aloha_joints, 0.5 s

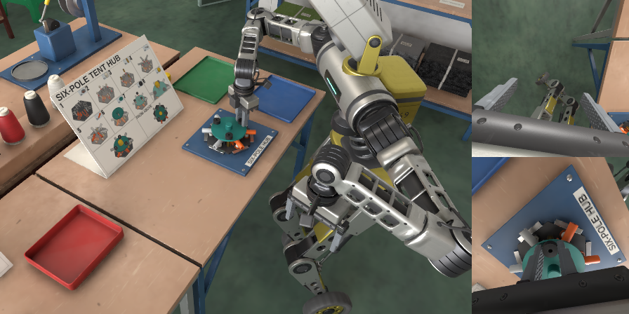R joints 71 60 -84 133 -104 89 -132, 311 -202 73, 0 0 -100, -42 91 0, 24. L joints 139 95 -112 129 -76 113 -106, 271 377 240, 0 0 -100, 60 -80 0, 110. Torso joints 390. Base. Camera 558 859 997, -15 -68 -71, -98 18 4
[2.427, 1.665, -1.963, 2.246, -1.325, 1.973, -1.848, 1.00, 1.237, 1.054, -1.462, 2.325, -1.813, 1.548, -2.312, 0.22, 0.390, 0.000, 0.000, 0.000]

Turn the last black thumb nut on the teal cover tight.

[2.427, 1.666, -1.963, 2.246, -1.326, 1.973, -1.848, 1.00, 1.181, 1.052, -1.400, 2.322, -1.822, 1.572, -1.140, 0.00, 0.390, 0.000, 0.000, 0.000]
